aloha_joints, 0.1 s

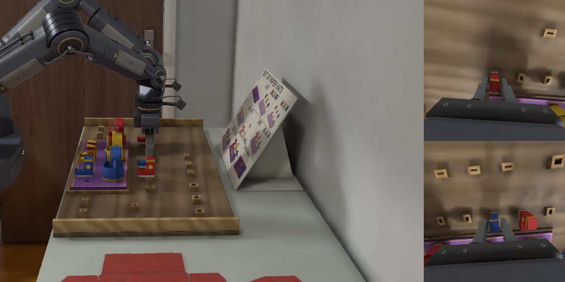R joints -8 57 21 75 -41 64 44, 547 -30 69, 0 0 -100, 0 -100 0, 29. L joints -9 46 -10 83 -17 54 12, 548 193 68, 0 0 -100, 0 -100 0, 29. Torso joints 512. Base. Camera 515 -1694 631, 12 95 -30, 99 -11 4
[-0.158, 0.800, -0.167, 1.444, -0.289, 0.938, 0.217, 0.26, -0.146, 0.999, 0.358, 1.310, -0.710, 1.120, 0.768, 0.26, 0.512, 0.000, 0.000, 0.000]

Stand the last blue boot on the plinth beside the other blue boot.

[-0.158, 0.800, -0.167, 1.444, -0.289, 0.938, 0.217, 0.26, -0.146, 1.000, 0.358, 1.309, -0.709, 1.122, 0.767, 0.14, 0.512, 0.000, 0.000, 0.000]
